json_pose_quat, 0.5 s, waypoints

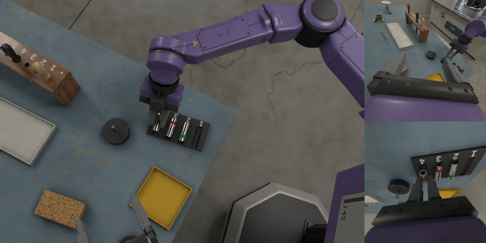R 584 -159 896, 2 39 -92, -100 -3 -3, 17. L 575 95 1082, 65 -65 -40, -71 -70 -2, 94. Camera 444 73 1700, 9 -29 -95, -95 -32 0
{"right": {"position": [0.584, -0.159, 0.896], "rotation": [0.151, -0.707, 0.679, 0.133], "gripper": 0.017}, "left": {"position": [0.575, 0.095, 1.082], "rotation": [0.203, 0.769, -0.328, 0.510], "gripper": 0.094}}

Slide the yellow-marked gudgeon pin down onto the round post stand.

{"right": {"position": [0.592, -0.148, 0.942], "rotation": [0.111, -0.842, 0.519, -0.098], "gripper": 0.000}, "left": {"position": [0.574, 0.095, 1.082]}}
